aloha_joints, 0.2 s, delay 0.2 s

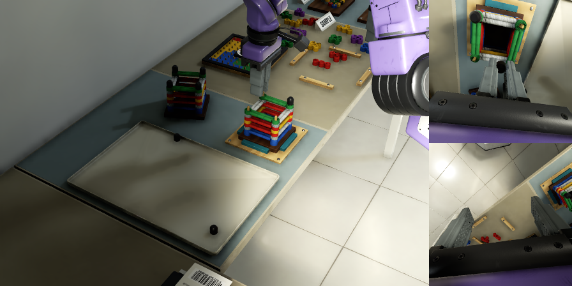R joints 151 10 56 112 -13 -73 88, 359 7 1042, 0 0 -100, 0 100 0, 94. L joints 150 -6 -7 113 24 -44 27, 462 275 921, 0 1 -100, -48 87 1, 15. Torso joints 724. Base. Camera -453 886 1622, 69 -37 -62, -48 -88 0
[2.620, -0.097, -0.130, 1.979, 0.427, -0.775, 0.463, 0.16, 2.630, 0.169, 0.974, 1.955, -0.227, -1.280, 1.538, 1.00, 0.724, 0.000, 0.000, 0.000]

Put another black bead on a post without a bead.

[2.547, -0.145, -0.077, 1.844, 0.464, -0.839, 0.556, 0.00, 2.630, 0.169, 0.974, 1.955, -0.226, -1.280, 1.538, 1.00, 0.724, 0.000, 0.000, 0.000]
